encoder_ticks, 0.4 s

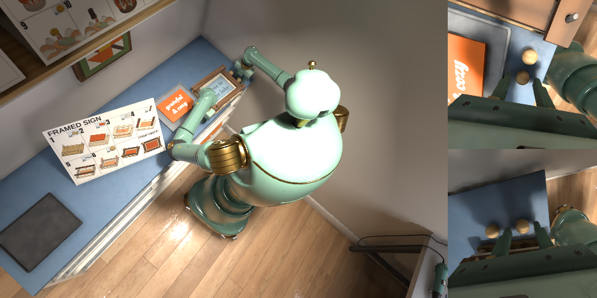R joints 59 15 -52 46 77 -98 115, 588 -217 788, 0 -1 -100, -89 -45 0, 46. L joints 33 19 -50 98 76 -125 31, 410 107 786, 1 -1 -100, -89 -45 0, 46. Torso joints 348. Base. Camera -117 531 1986, 24 -36 -90, -39 -89 24
2724,2218,1457,2568,2922,928,3353,46,2426,2260,1482,3158,2914,630,2401,46,348,0,0,2048

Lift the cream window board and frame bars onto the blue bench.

2733,2250,1475,2663,2975,823,3435,46,2467,2274,1479,3217,3030,524,2509,46,348,0,0,2048
